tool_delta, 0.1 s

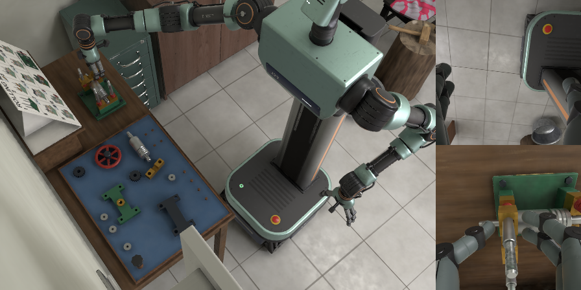R -449 1531 1113, -4 100 -7, 62 -4 -78, 31, tips 0 -25 145, 12 24 146, -12 24 147. L 492 1732 631, 0 100 0, -67 0 74, 126, tips 0 75 145, 12 -74 147, -12 -74 147. Base. Camera 2446, 2 89 46, 100 -2 0

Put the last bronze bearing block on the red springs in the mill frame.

R497501460t500499500i500500500m500500500 L500500500 B500500500
